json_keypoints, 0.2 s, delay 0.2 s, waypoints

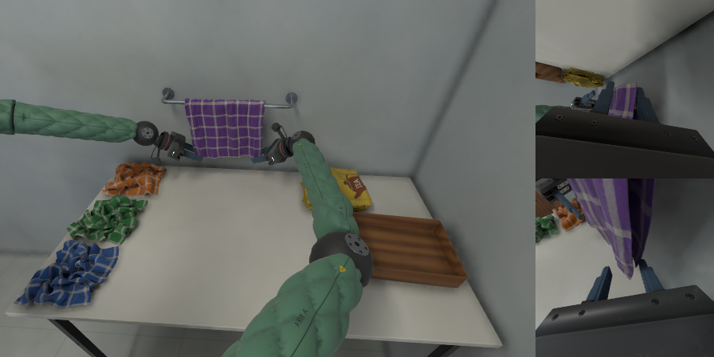R 1019 123 135, -1 84 -54, 100 5 7, 48. L 916 337 128, 58 -57 -59, 73 69 5, 37. Base. Camera 264 -315 745, 68 36 -64, 48 -88 2
{"right": {"points": [1019.5, 21.6, 199.8, 985.1, 120.8, 132.6, 1052.5, 124.3, 137.4]}, "left": {"points": [847.0, 405.4, 198.8, 936.8, 356.6, 129.8, 895.7, 317.7, 127.1]}, "base": [0.0, 0.0, 0.000]}

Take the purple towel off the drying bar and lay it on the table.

{"right": {"points": [1018.2, 19.1, 196.2, 984.3, 118.2, 128.5, 1051.7, 121.5, 133.4]}, "left": {"points": [847.2, 406.3, 197.7, 938.1, 358.4, 129.4, 896.5, 318.5, 126.5]}, "base": [-0.4, 0.1, 0.000]}
